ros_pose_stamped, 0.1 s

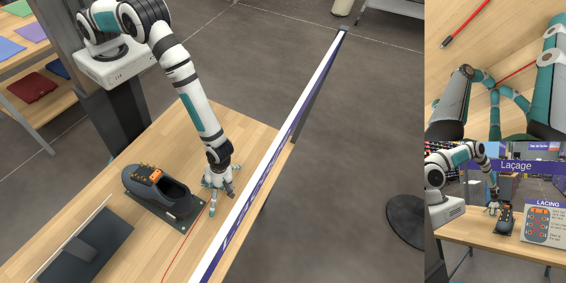R 657 -44 3, 0 0 -100, -98 -19 0, 14, tips 0 -14 132, 112 -37 130, 9 13 132, -9 12 132, -112 -37 130. Base. Camera 915 -379 849, -39 46 -80, 76 65 0
pose: {position: {x: 0.6568, y: -0.0441, z: 0.0026}, orientation: {x: 0.772, y: -0.635, z: -0.001, w: 0.000}}
gripper: {position: 0.0138}
thumb: {thumb_x: 0.0000, thumb_y: -0.0145, thumb_z: 0.1324}
index: {index_x: 0.1123, index_y: -0.0366, index_z: 0.1297}
middle: {middle_x: 0.0090, middle_y: 0.0126, middle_z: 0.1324}
ring: {ring_x: -0.0089, ring_y: 0.0116, ring_z: 0.1324}
little: {little_x: -0.1123, little_y: -0.0366, little_z: 0.1297}
base: {forward: 0.0000, left: 0.0000, turn_left: 0.000}

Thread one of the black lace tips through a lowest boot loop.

gripper: {position: 0.0056}
thumb: {thumb_x: 0.0000, thumb_y: -0.0095, thumb_z: 0.1324}
index: {index_x: 0.1125, index_y: -0.0367, index_z: 0.1297}
middle: {middle_x: 0.0060, middle_y: 0.0086, middle_z: 0.1324}
ring: {ring_x: -0.0059, ring_y: 0.0076, ring_z: 0.1324}
little: {little_x: -0.1125, little_y: -0.0367, little_z: 0.1297}
